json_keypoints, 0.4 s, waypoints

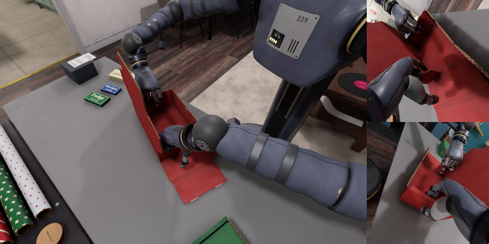R 506 -188 45, 1 10 -99, 4 99 10, 13, tips 15 31 124, 24 58 125, 7 60 125, -10 43 56, -22 41 51. L 547 55 44, 27 0 -96, -7 100 -2, 49, tips 15 -3 124, 15 -91 126, 6 -44 73, -10 -40 66, -21 -39 59. Base. Camera 644 337 526, -28 -59 -75, -88 47 -5
{"right": {"points": [505.0, -200.6, 164.1, 505.4, -204.7, 43.1, 506.6, -172.3, 46.4], "thumb": [15.2, 31.4, 123.8], "index": [23.9, 58.5, 125.0], "middle": [6.8, 59.5, 124.8], "ring": [-10.1, 42.7, 56.0], "little": [-22.2, 41.4, 50.6]}, "left": {"points": [514.7, 54.5, 159.5, 544.3, 89.2, 43.2, 548.9, 20.0, 44.4], "thumb": [14.9, -2.9, 124.3], "index": [15.4, -90.9, 125.5], "middle": [6.4, -43.6, 72.7], "ring": [-10.1, -40.0, 66.1], "little": [-21.2, -38.7, 59.4]}, "base": [0.0, 0.0, 0.000]}

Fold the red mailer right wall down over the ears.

{"right": {"points": [506.1, -201.4, 162.1, 506.1, -199.4, 41.7, 506.9, -179.5, 43.7], "thumb": [15.2, 39.0, 121.8], "index": [23.0, 55.1, 124.1], "middle": [5.8, 57.3, 123.8], "ring": [-9.9, 41.2, 59.6], "little": [-20.9, 40.4, 54.4]}, "left": {"points": [515.5, 54.3, 152.2, 543.7, 90.5, 36.1, 548.3, 21.3, 36.3], "thumb": [14.9, -2.3, 124.3], "index": [15.3, -91.3, 125.5], "middle": [6.5, -43.6, 75.7], "ring": [-10.3, -40.1, 66.0], "little": [-21.6, -38.6, 59.4]}}
